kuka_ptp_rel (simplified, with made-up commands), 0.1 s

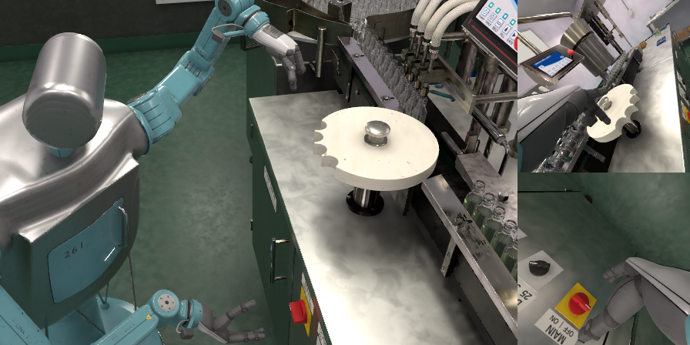R joints 50 2 -94 83 -31 -46 -105, 469 184 597, 69 70 17, 15 10 -98, 96, tips 15 -12 123, 21 105 125, 4 106 125. L joints -38 62 118 123 104 -89 8, 349 491 1037, 34 -1 -94, -94 1 -34, 0, tips 52 -87 90, 16 -55 127, 6 -44 74. Torso joints 106. Camera 915 -480 1690, -43 65 -63, 83 56 1

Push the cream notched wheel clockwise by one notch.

L: SET_thumb({thumb_x -0.9, thumb_y 2.1, thumb_z -1.0})
